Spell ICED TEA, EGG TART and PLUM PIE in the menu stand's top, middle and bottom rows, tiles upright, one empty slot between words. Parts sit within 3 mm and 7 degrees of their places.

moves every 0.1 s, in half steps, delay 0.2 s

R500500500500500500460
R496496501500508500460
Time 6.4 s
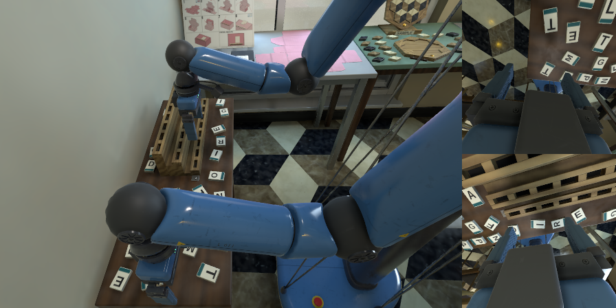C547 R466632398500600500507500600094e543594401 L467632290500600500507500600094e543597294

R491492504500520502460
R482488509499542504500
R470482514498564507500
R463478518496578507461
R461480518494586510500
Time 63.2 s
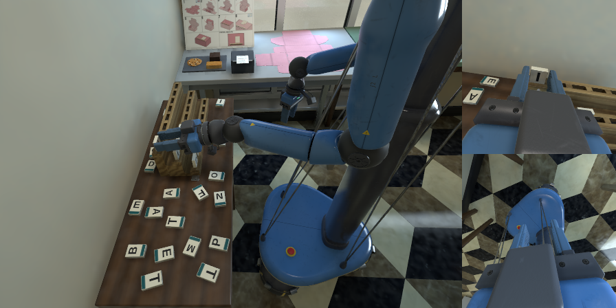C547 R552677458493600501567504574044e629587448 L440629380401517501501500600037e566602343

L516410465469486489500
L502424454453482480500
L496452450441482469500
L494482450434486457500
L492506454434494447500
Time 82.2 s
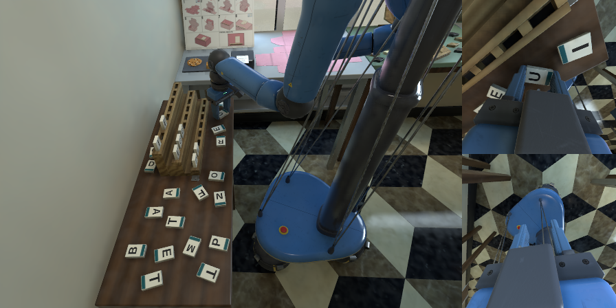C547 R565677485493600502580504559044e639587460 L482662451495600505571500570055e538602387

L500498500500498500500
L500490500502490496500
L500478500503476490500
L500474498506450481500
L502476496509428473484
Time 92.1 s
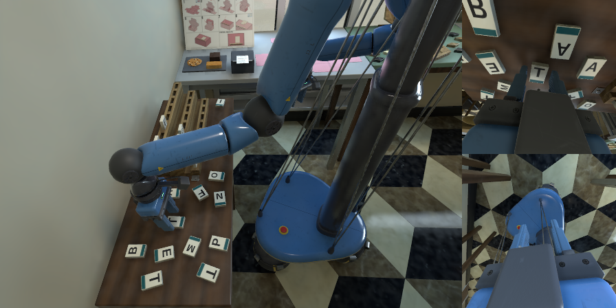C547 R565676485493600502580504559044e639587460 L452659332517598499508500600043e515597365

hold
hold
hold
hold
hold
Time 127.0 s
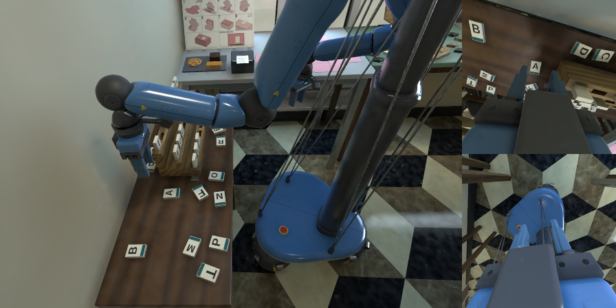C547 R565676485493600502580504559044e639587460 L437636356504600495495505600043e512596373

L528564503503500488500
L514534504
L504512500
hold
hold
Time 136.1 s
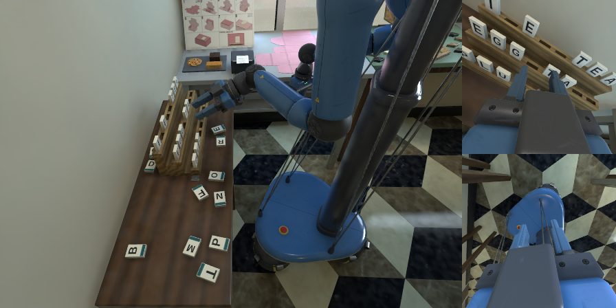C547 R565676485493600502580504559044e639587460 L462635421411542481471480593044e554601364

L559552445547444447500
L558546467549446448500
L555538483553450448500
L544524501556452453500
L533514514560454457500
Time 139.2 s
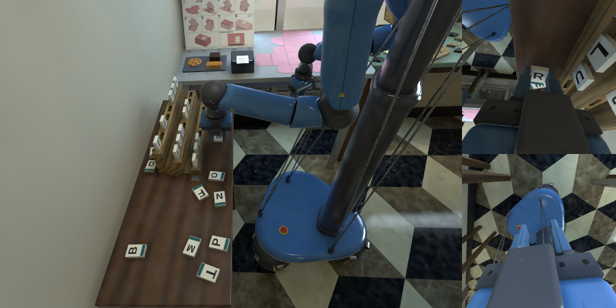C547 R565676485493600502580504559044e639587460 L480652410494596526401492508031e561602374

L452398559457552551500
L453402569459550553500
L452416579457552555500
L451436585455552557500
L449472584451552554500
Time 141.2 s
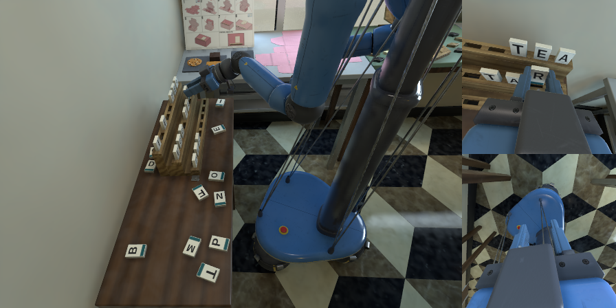C547 R565677485493600502580504559044e639587460 L451634452410543501501500600031e543603382

L502516500
L500516500
L500516500
L500512500
L500510500
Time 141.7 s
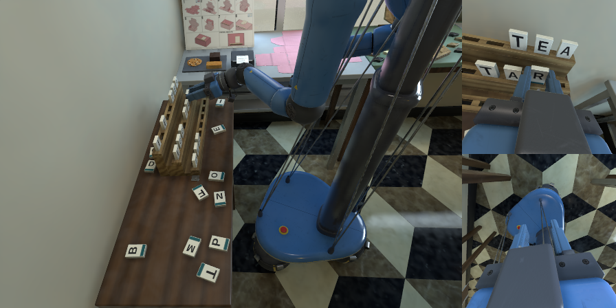C547 R565676485493600502580504559044e639587460 L452638452406534501501500600031e543603382

hold
hold
L500500498500500500510
L500500498500500500506
hold
L500500500
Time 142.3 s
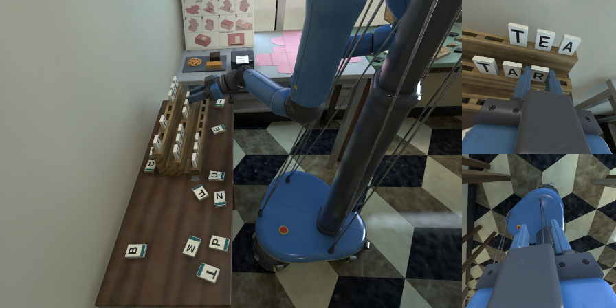C547 R565677485493600502580504559044e639587460 L452641452406534501501500600031e543603382

L502498500
L512486499
L521470493502496498500
L515452464505484495500
L501442430509472489507
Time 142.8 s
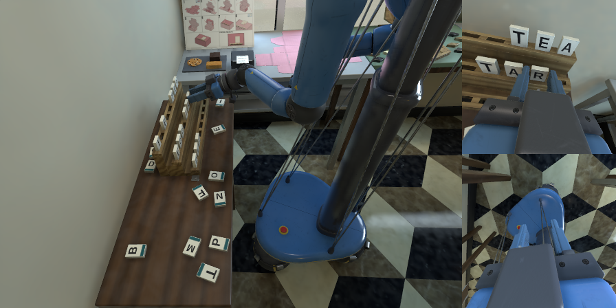C547 R565676485493600502580504559044e639587460 L454639452406534501501500600037e544603382

L482454397516460484500
L469474377519452480500
L470488367521450478500
L478496366523448479500
L489500364525446479500
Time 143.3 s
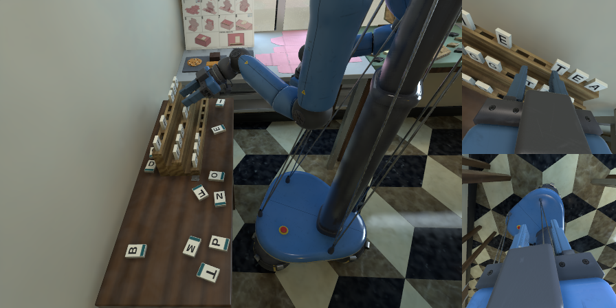C547 R565676485493600502580504559044e639587460 L451628427416549476467489594044e546603376

L499502365529444479500
L510504366531444480500
L518508367533442480500
L526510370537440480500
L532512373542438483500
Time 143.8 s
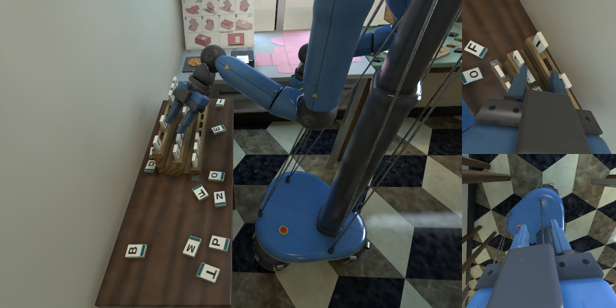C547 R565676485493600502580504559044e639587460 L450628390446573458423479561044e549603376

L535516377546436486500
L537520380548436490500
L533522383547436494500
L528524387547436498500
L528526387548436504500
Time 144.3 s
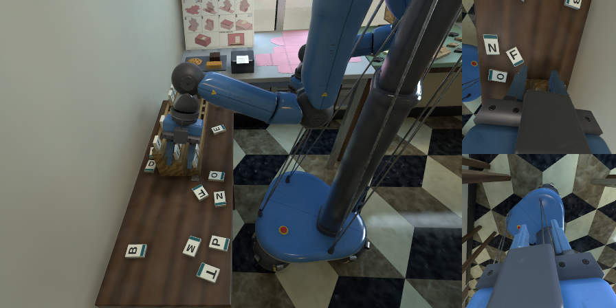C547 R565676485493600502580504559044e639587460 L459633357479594473402478498044e548603378

L528526385547438510500
L529524383543440513500
L533522383540440515500
L540520386538442519500
L546520389534444520500
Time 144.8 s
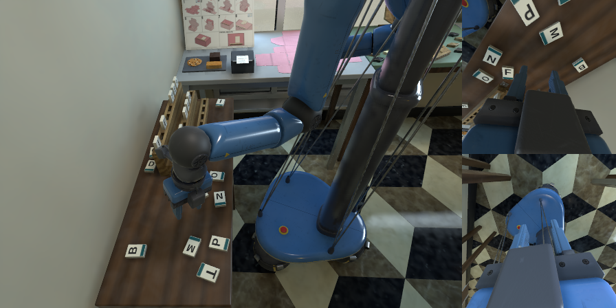C547 R565676485493600502580504559044e639587460 L466639329480598504420486442044e539603373

L549530397528448520500
L547540411522456519500
L531544445512472514500
L513542479503488504500
L502526496500496500500
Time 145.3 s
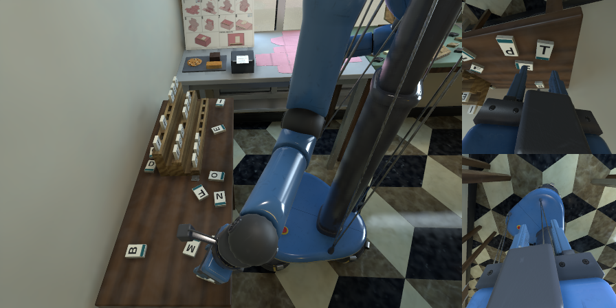C547 R565676485493600502580504559044e639587460 L479648298454587518463500407044e538601362

hold
L500500502
hold
L500502500
L500514500
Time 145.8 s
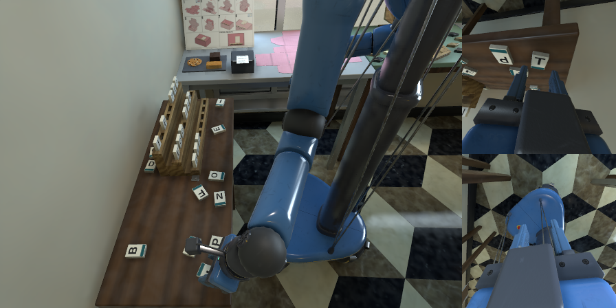C547 R565677485493600502580504559044e639587460 L480653297453586517466500406044e538601361

L500526502
L500530504
L502528502
L502518502
L500508500500500500472
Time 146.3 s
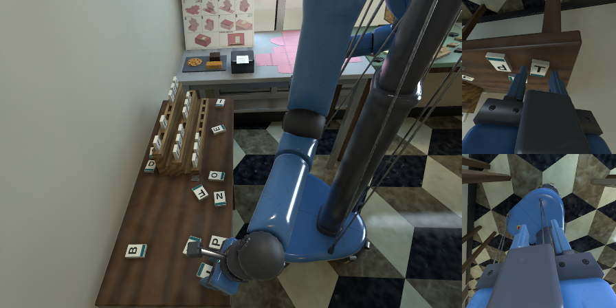C547 R565676485493600502580504559044e639587460 L480658298453587517466500406044e538601361

L500504500
hold
hold
hold
hold
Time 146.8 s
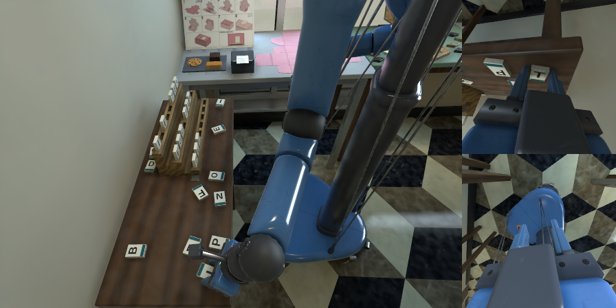C547 R565676485493600502580504559044e639587460 L480660298453586517466500406032e538601361

L500496500
L500482500
L498466502498502500500
L481446520493514495500
L461430540485530490500
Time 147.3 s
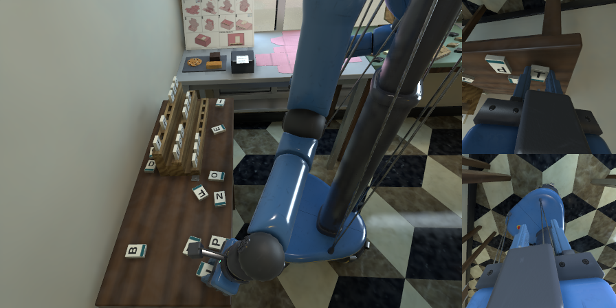C547 R565676485493600502580504559044e639587460 L480658298453587517465500406031e538601361

L444434562475546489500
L436446577469556488500
L437450585467558488500
L441452589467556490500
L444452592467556492500
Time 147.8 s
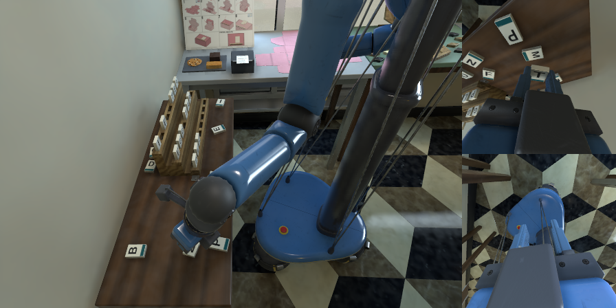C547 R565676485493600502580504559044e639587460 L467641313468594512432486428031e536602366

L448452594467554494500
L454454597466552498500
L457454602468552500500
L461456604468552500500
L463460606468550502500
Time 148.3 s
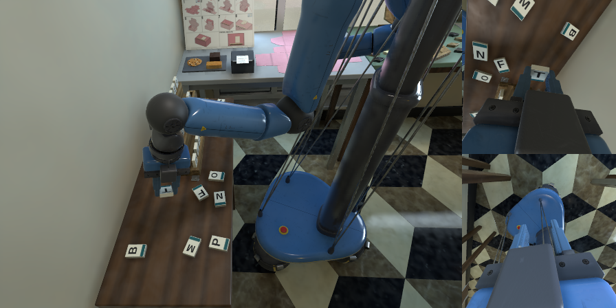C547 R565676485493600502580504559044e639587460 L454629336476597495407476473031e534602372

L464464608469548504500
L466466611471548506500
L470468613471548508500
L474472616472546511500
L477478618474544511500
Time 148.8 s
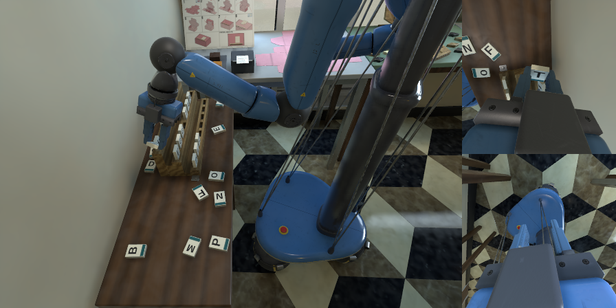C547 R565676485493600502580504559044e639587460 L443617369465591477409473532031e533602378

L481480621474544511500
L487482621474544513500
L493486622476542515500
L501488623478542515500
L507490624478542515500
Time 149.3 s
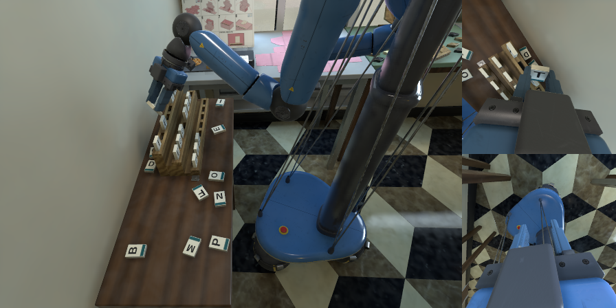C547 R565676485493600502580504559044e639587460 L438612399447580473431478569031e533602384

L515494623480540518500
L521498624480538518500
L527504622482538518500
L536510619484538518500
L541526610484536518500
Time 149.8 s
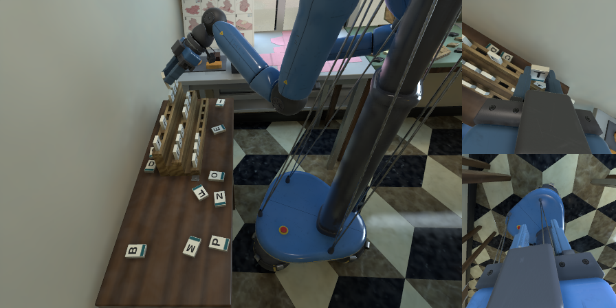C547 R565676485493600502580504559044e639587460 L442610437424563483470489595031e534601390

L542546600486534516500
L536574571491526511500
L523594539495516505500
L510582515
L504556500
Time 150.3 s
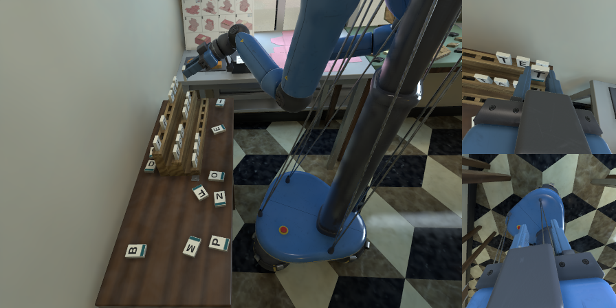C547 R565676485493600502580504559044e639587460 L452622463414550499499500600031e538601393

L500528496
L500510496
hold
hold
L498506500
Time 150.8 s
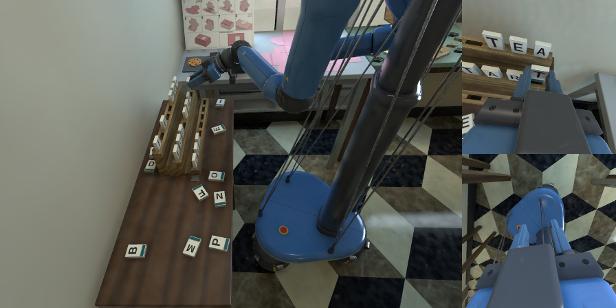C547 R565676485493600502580504559044e639587460 L453633464413550501501500600031e539602392

L498514500
L500518498
L500520498
L500518500
L500514500
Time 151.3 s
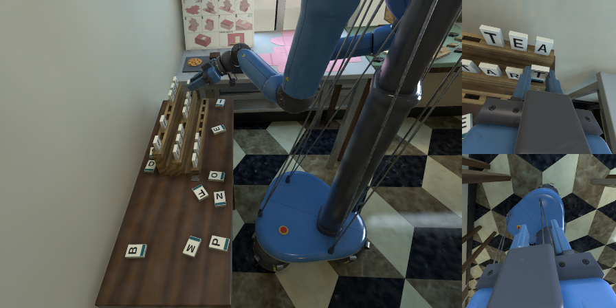C547 R565676485493600502580504559044e639587460 L453635464413550501501500600031e539602392

L500514500
L500518498
L500514498500500500500
L500510500
hold
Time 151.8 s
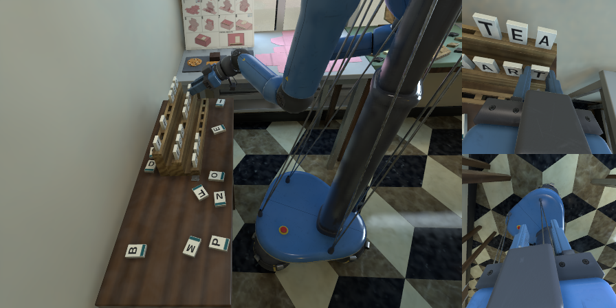C547 R565677485493600502580504559044e639587460 L453640464413550501501500600031e539602392

hold
L500500498500500500510
L500500498500500500506
hold
L500500500
L502496500
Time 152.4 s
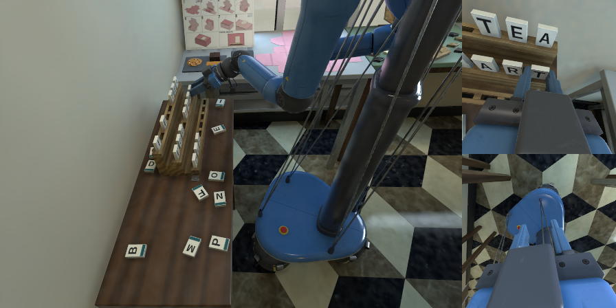C547 R565677485493600502580504559044e639587460 L453641464413550501501500600035e539602392

L512484499
L519468496500498498500
L511442473500490496500
L496424447499482494507
L476430418499474488500
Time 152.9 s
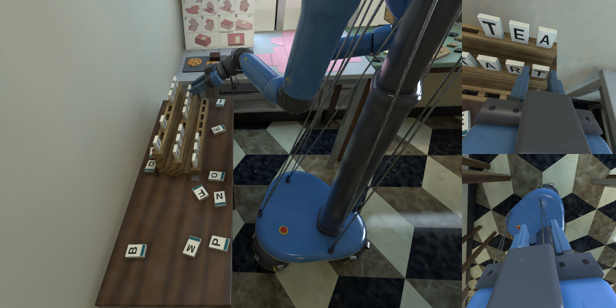C547 R565676485493600502580504559044e639587460 L455638464414550501501500600037e539602391

L459446394500468484500
L454462381500466482500
L459470378500466482500
L465474375502466480500
L473478374505466478500
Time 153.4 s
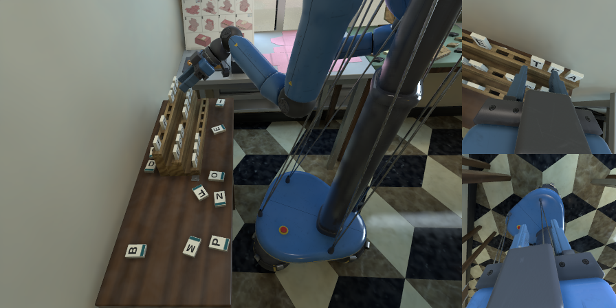C547 R565676485493600502580504559044e639587460 L450622444421559483480501598044e539602387

L481482373505466476500
L486488369507468477500
L490494368509470477500
L496498369511470475500
L502504371513470475500
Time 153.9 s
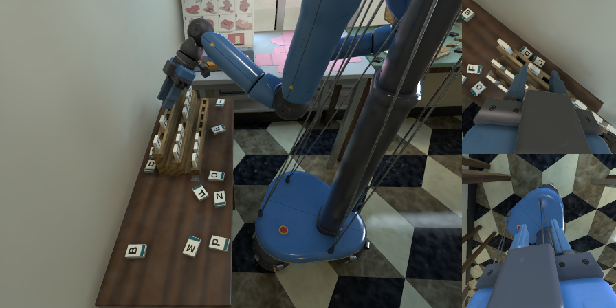C547 R565676485493600502580504559044e639587460 L442616406446576464449504586044e535602385

L504510373515472478500
L505516374517472478500
L509522374519474480500
L513526377520474482500
L517530377522474485500
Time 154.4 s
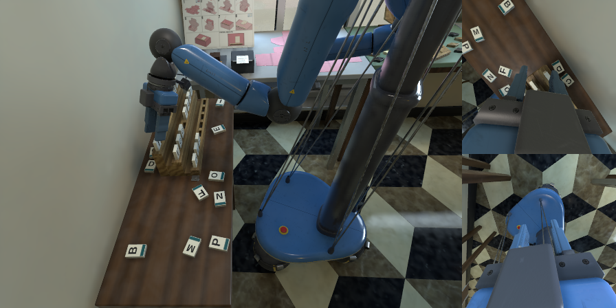C547 R565676485493600502580504559044e639587460 L442618371474590466429507570044e528601381

L523534382524476485500
L530536385524476487500
L536538390525476491500
L543540394527476491500
L554546402527476491500
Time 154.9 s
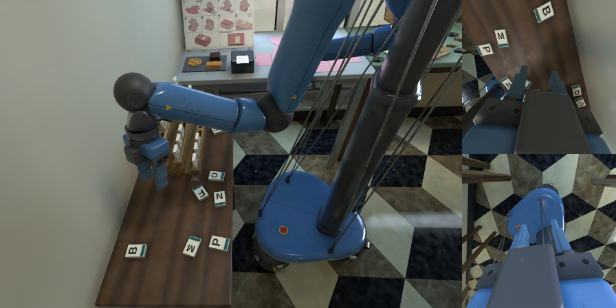C547 R565676485493600502580504559044e639587460 L448627338495599484416504554044e521599370

L559556415527476493500
L558572441525480493500
L553582466521486493500
L532570488513494494500
L512548499
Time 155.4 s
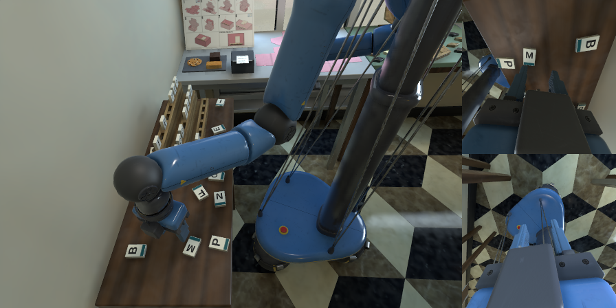C547 R565676485493600502580504559044e639587460 L462643313503599511406499534044e521597358

L502522502
L502506502
hold
hold
L500512502500498500500
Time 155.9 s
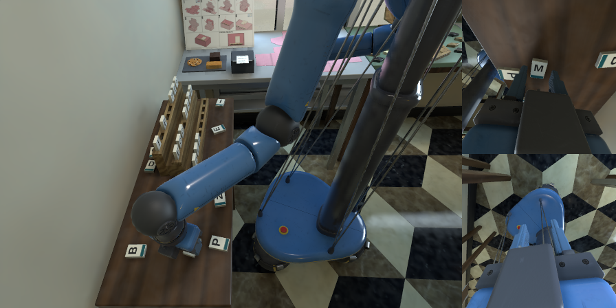C547 R565676485493600502580504559044e639587460 L467654312505598517405500532044e522597356

L501528504
L501532504
L500526502
L500516500
L502508500500500500472
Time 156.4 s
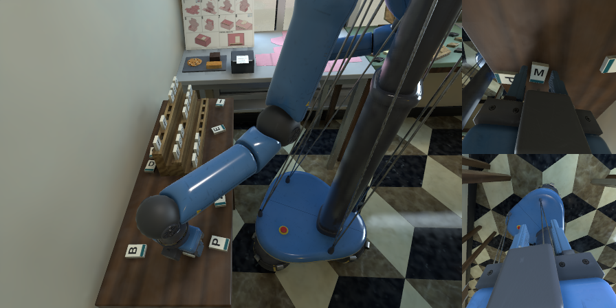C547 R565676485493600502580504559044e639587460 L467659312505598517405500531044e522597357

hold
hold
hold
hold
hold
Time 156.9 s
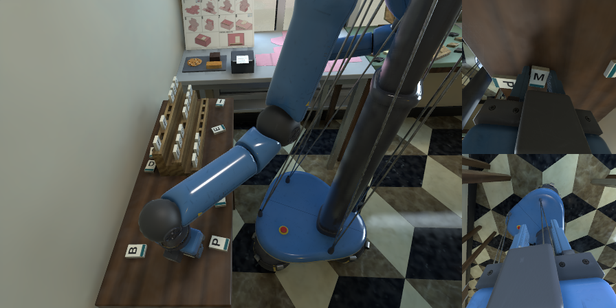C547 R565676485493600502580504559044e639587460 L467661313505598517405500531031e522597357

L498496502
L497486510496502500500
L493474523492508501500
L487468555482516502500
L483464587474524501500
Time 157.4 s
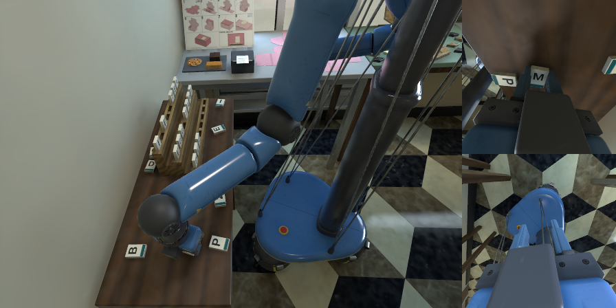C547 R565676485493600502580504559044e639587460 L466659314506599514405501532031e523598358

L487462605467528504500
L493462610465532510500
L499460609462534515500
L503454607463534522500
L503448607464538528500
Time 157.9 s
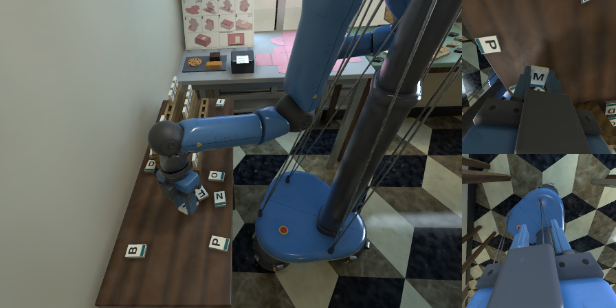C547 R565677485493600502580504559044e639587460 L463649339500599484416509554031e535602374

L499446607466542534500
L488448611469546540500
L482454617474552545500
L477466624480556546500
L478478630486556545500
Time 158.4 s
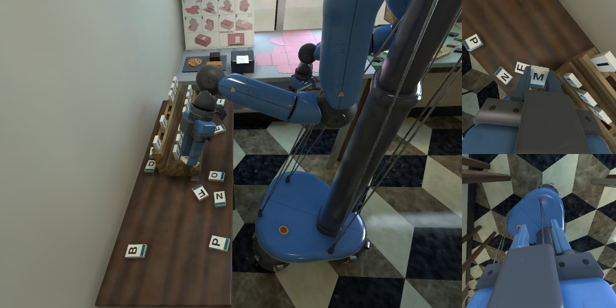C547 R565677485493600502580504559044e639587460 L462635370459582460440508579031e560602375

L486496633493556539500
L496512632498556534500
L507532622501550526500
L518550603504542519500
L514552562503528510500
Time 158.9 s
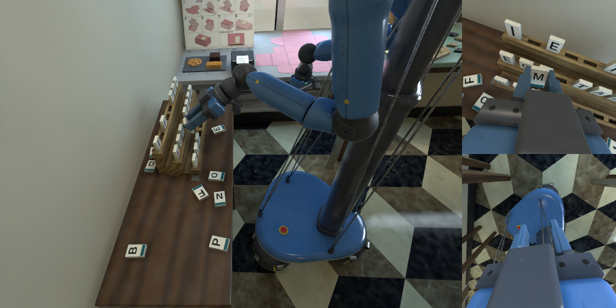C547 R565676485493600502580504559044e639587460 L459632405418556486485502599031e566599360

L505544523
L501526504
L500510500
L500502500
hold
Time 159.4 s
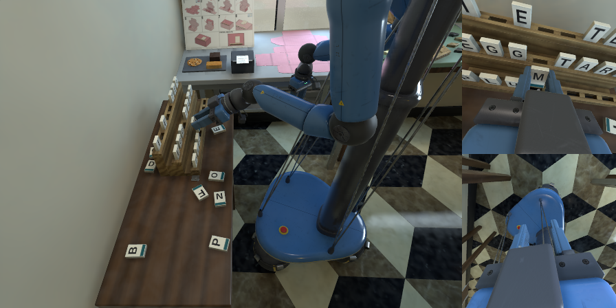C547 R565676485493600502580504559044e639587460 L461643416413550501501500600031e564598357

L500500500500500502500
L502504498500500514500
L506508499501500528500
L510510501500500534500
L510510501500500532500
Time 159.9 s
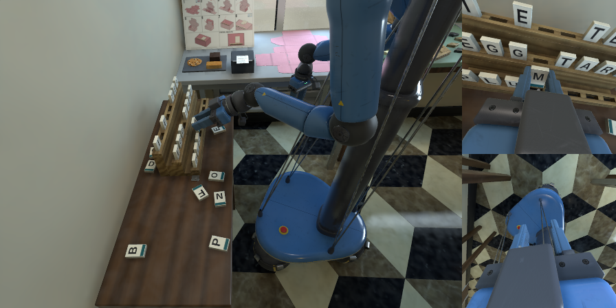C547 R565676485493600502580504559044e639587460 L461643416411546500501500600031e564598356

L508510501501502528500
L506512503501502524500
L504514500500500514500
L502516500
L500516500
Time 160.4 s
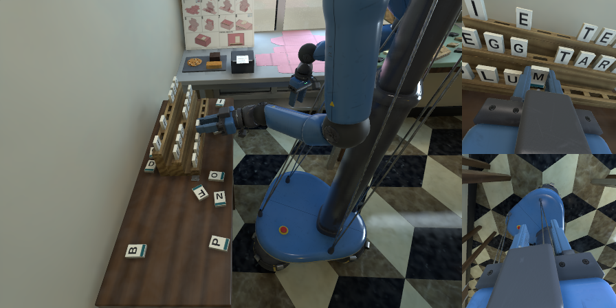C547 R565676485493600502580504559044e639587460 L464646416402519501501500600031e560599356

L500516500
L500512500
L500508500
hold
L500502500
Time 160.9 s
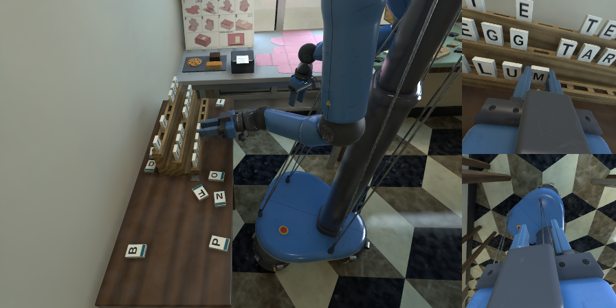C547 R565676485493600502580504559044e639587460 L464651416402517501501500600031e559600357

hold
hold
L500502500500500500510
L500502500500500500506
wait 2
L498500500
